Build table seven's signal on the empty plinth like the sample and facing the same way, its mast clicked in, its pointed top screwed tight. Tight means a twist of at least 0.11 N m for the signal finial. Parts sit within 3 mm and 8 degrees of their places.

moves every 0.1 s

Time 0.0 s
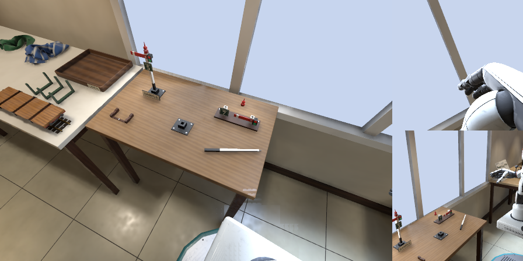C553 R642606294472546585588476542137t521485675i530648677m506649678r482650673l460647646e548530236

hold
hold
Ri501500500m501500500r500485502l500497502
Ri503500500m502500500r501441491l502469509
Ri503500500m503500500r502416458l509424494
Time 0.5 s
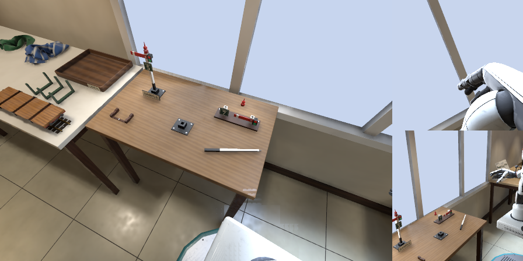C553 R642606294472545585588476542137t521485675i532648677m507649678r483607670l462626654e548530236

Rr503430425l510414454
Rr502469435l506446436
Rr501494470l501486452
Ri501500500r501500496l500501479
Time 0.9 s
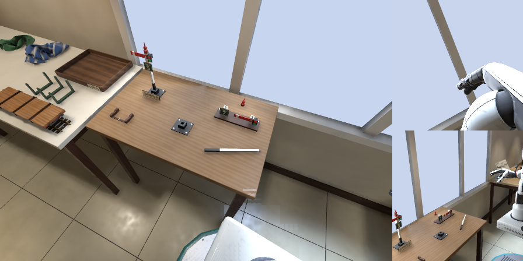C553 R642606294472546585588476542137t521484675i533648677m509649678r485556598l469555591e548530236

Rr501500497l501500495
Rr500500497l501500497 B499503500
Rr500500497l501500497 B496510500
Rr500500498 B491521500
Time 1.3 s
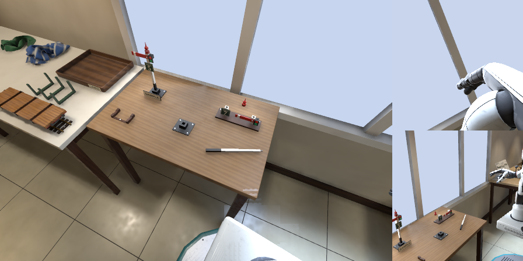C553 R642606294472545585587476542137t521484675i534648677m509649678r486556596l470555586e549530236

Rl500501498 B486531500
Rl500501499 B483541500
B480548500
B478553500
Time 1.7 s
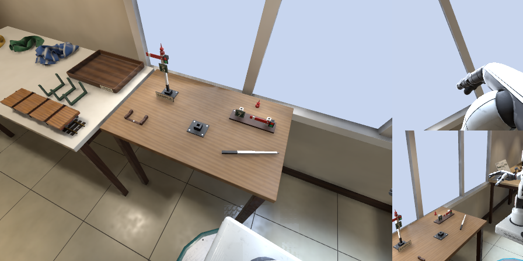C553 R642606294472545585587476542137t521484675i534648677m509649678r486557594l470555585e551530235

B475558500
B474561500
B474561500
B476558500
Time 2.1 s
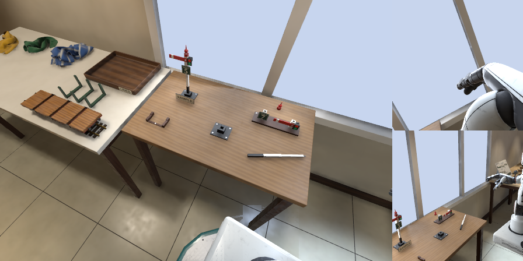C553 R642605294472545585587476542137t521484675i534648677m509649678r486557594l470555585e549530236

B477554500
B479550500
B482543500
B485536500
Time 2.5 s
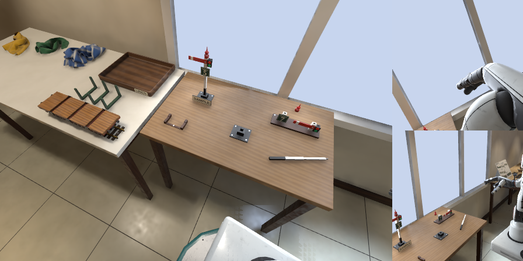C553 R642605294472546585588476542137t521484675i534648677m509649678r486557594l470555585e549530236

R501500500 B489525501
B494515501
hold
hold
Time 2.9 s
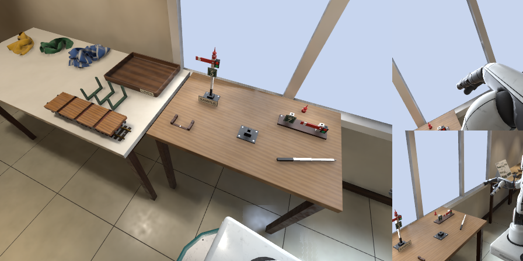C553 R642605294473546585588476542137t521484675i534648677m509649678r486557594l470555585e548530236

hold
hold
hold
R499501503499499499500t500504501i500493501m500496500
R498503507498498499500t500509501i500488501m500491500
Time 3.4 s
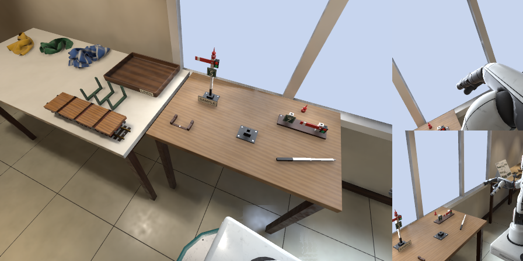C553 R642606295472546584587475542137t521485675i534646678m509648678r486557594l470555585e549530236

R496507514495495497500t500511501i500486500m500488500
R494512521492492495500t500513500i500489500m500488500
R492517529488488492500t500512500i500488500m500488500
R490522534485486488500t500512500i500487500m500488500
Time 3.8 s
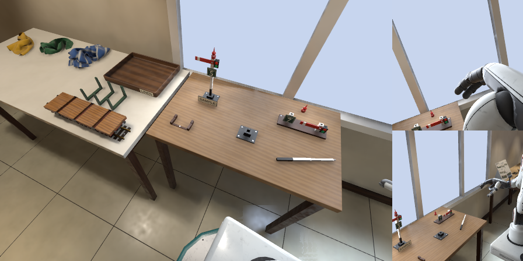C553 R639610302467555577581475553113t522499677i534631678m509635678r486557594l470555585e551530235

R489525536483485485500t500513500i500488500m500488500
R488527537483484483500t500512500i500488500m500488500
R488527536483484482500t500511500i500488500m500488500
R487528535484484480500t500510500i500488500m500488500
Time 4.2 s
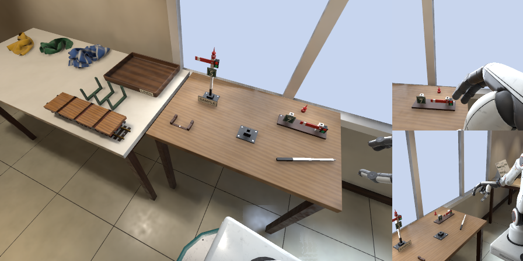C553 R634623316466579551559476577081t522514677i534615678m509619678r486557594l470555585e554530236

R487530534485483480500t500510500i500488500m500488500
R487533532486483480500t500510500i500488500m500488500
R487537533486483480500t500509500i500488500m500488500
R487539532487483481500t500509500i500489500m500488500
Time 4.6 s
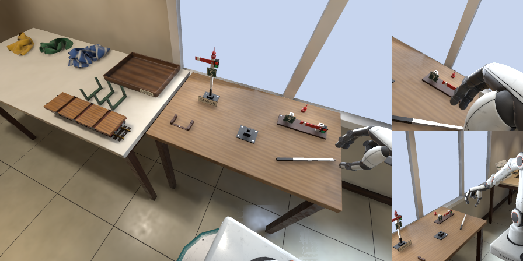C553 R629641331484597520526485595050t522528677i534597678m509602678r486557594l470555585e560530240

R488542529488484485500t500510500i500495500m500489500
R490541524491487488500t500510500i500497500m500495500
R493535517494491492500t500499500i500498500m500499500
R495527512496494496500t500505499i499495499m500496499r500501498l500500499
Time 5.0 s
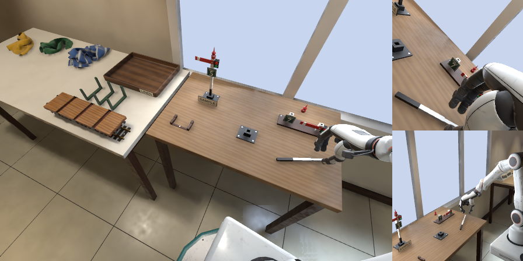C553 R625659341499600502505498600032t522538677i534591678m509592678r486557594l470555585e569532250

R498517506498497499500t500502500i500499500m500498500r500500499l501500500
R499509502499499500500t500505500i500501500
R500503500t500501500i500501500m501500500
Rt500509498i499496499m500495498r500501498l500500498
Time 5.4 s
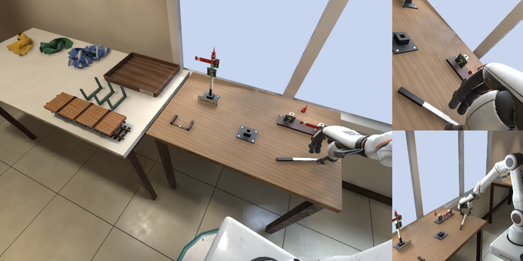C553 R624664343500600499502501600028t522541676i534589678m509590678r486557594l470555584e572534254

R500499499501500500500t500502500i500501500m501500500r500501500l500500501
Rt500503500i500499500m500499500l500501500
Rt499497501i501503501m500503501r500500501l500500501
hold
hold
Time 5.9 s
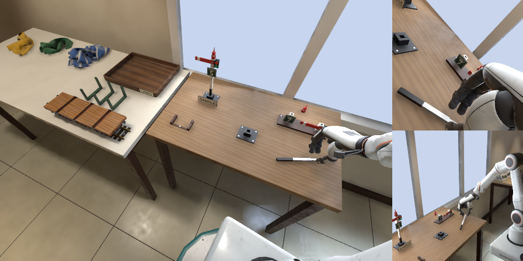C553 R624664343500600500502500600026t521543676i534590678m509590678r486557594l470556584e572534254

R500499499t500499500
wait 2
R499503500
R499508502
R498514506
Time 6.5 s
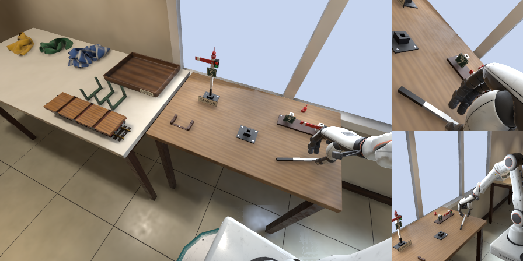C553 R624667344500600500502500600026t521543676i534590678m509590678r486557594l470555584e573534255

R498519509500499500500
R498522508
R498523507
R498519505
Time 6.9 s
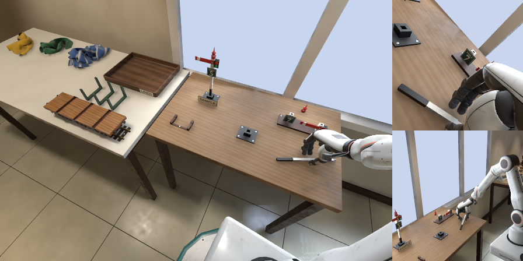C553 R623677347499600499501501600026t521543676i534590678m509590678r486557594l470555584e578538261

R499514503
R499508500
R499504499
R500502499
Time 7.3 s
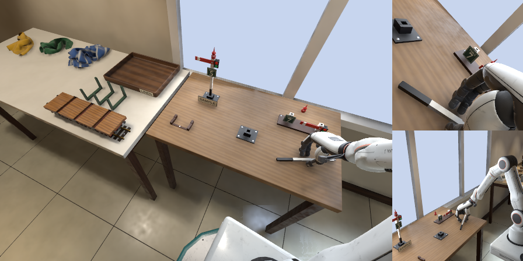C553 R623680348500600500501500600026t521543676i534589678m509590678r486557594l470555584e580539264

R500501499
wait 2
Rt500504500i500495500m500495500
hold
Rt500504500i500494500m500495500
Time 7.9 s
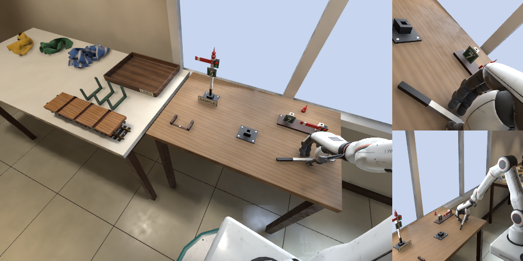C553 R623680348500600500501500600022t521544676i534588678m509588678r486557594l470555584e580539264

Rt500504500i499494499m500495500
Ri499494499m500495500
Rt500503500i500494500m500495500
Rt500504500i500496500m500495500
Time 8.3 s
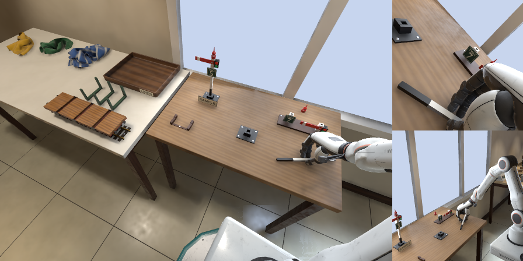C553 R623680348500600500501500600011t521549676i533581678m509581678r486557594l470555584e580539264

Rt500499500i500501500m500495500
Rt500505499i499498499m500498499
Rt501516495i498492497m499494496r500500497l501501497
Rt503527491i498487496m499490494r500500496l501501496
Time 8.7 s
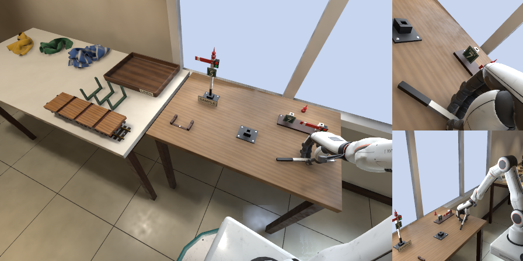C553 R623680348500600500501500600008t521549677i533579678m509579678r486557593l470556584e580539264

Rt503528489i498487495m499488494r500500496
R500500499t503528490i497486495m499487494r500500496l501501496
R499497499r500500496
R498493500500499500500r499500496l500501497
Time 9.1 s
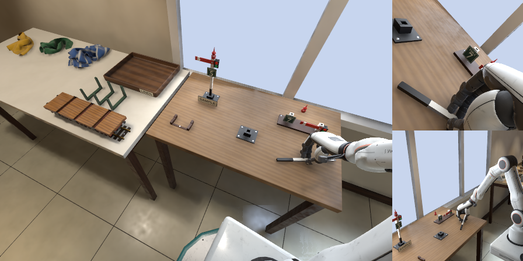C553 R623680348500600500501500600006t521551676i533578678m509578678r486557587l470557579e580539264

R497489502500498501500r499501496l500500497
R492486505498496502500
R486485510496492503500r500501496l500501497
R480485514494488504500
